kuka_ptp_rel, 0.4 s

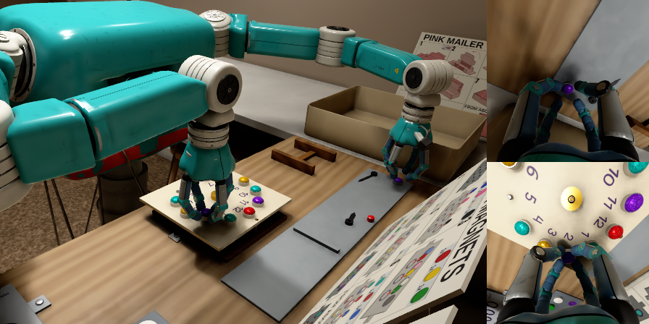R joints 82 46 -64 116 -90 96 -78, 395 -124 62, -1 0 -100, 96 -27 -1, 17, tips 0 -15 123, 16 0 123, 0 16 123, -16 0 122. L joints 82 52 -69 68 -91 89 -74, 592 304 36, 0 0 -100, -29 -96 0, 30, tips 0 22 123, 22 0 123, 0 -22 123, -22 0 123. Torso joints 310. Base. Camera 735 -515 419, -51 73 -46, 80 60 6

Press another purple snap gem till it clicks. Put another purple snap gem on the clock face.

R: PTP_REL {A1 -0.67, A2 -0.48, A3 -0.69, A4 -0.12, A5 -1.10, A6 -0.58, A7 0.07}
R: GRIP(2.4)
R: SET_middle({middle_x 1.0, middle_y 0.1, middle_z -0.7})
L: GRIP(30.3)
